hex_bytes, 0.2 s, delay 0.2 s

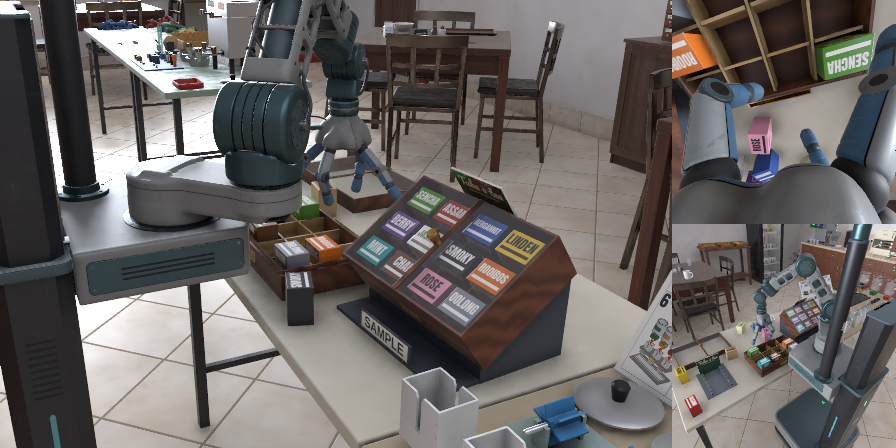R 17 468 1367, 0 100 -1, 56 1 83, 78, tips 0 -48 157, 124 0 138, 0 49 158, -124 0 138. Base. Camera 594, 0 37 93, 100 -1 0

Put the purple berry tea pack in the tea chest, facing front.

5568E680E7E87F760E82C800800800800800800800800800800800800800800800
